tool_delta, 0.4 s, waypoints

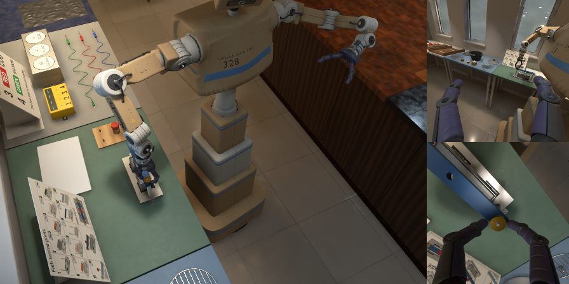R -240 1382 898, 0 100 0, 93 0 -36, 35, tips 0 -27 146, 0 25 146. L 545 1079 1263, -69 14 -71, -72 -19 66, 126, tips 0 75 146, 0 -74 147. Base. Camera 1528, 2 78 62, 100 -3 0

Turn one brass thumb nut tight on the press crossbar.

R500501500500500387499t500500500i500500500 L500500500 B500500500
